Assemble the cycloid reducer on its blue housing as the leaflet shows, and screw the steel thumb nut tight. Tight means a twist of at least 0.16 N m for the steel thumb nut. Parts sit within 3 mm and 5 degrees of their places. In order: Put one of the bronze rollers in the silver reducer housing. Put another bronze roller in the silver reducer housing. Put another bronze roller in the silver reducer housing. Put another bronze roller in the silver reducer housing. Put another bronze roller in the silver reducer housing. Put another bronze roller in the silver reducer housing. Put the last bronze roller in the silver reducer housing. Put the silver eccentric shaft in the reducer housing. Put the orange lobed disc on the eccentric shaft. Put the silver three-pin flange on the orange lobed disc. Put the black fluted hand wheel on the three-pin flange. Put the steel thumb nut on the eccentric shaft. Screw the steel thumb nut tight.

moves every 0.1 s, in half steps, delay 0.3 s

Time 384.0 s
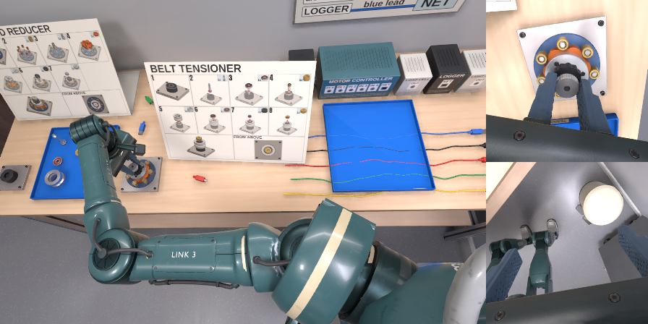C566 R680633257500600500585500448110e671563184 L400680326500600500453500412024e434618260

L500500500498610499500
L500500500498610499500e499496502
L500500500500610500500
L502500501500612500500e501498498
L502500501500610500500
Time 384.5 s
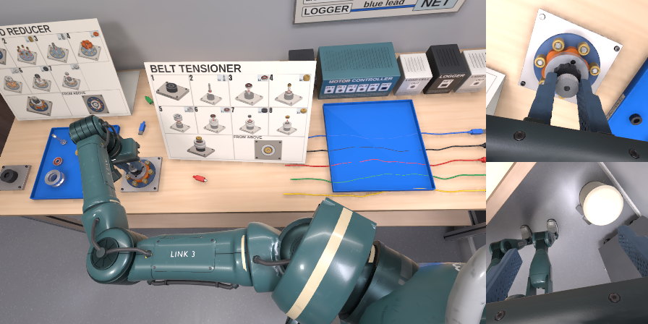C566 R680633257500600500585500448110e671563184 L400680326500600500400500506024e434616261

L502500501500610500500e500498500
L502500501498612499500
L502500501498610499500e499496502
L502500501500612500500
L502500501498610499500e499498502
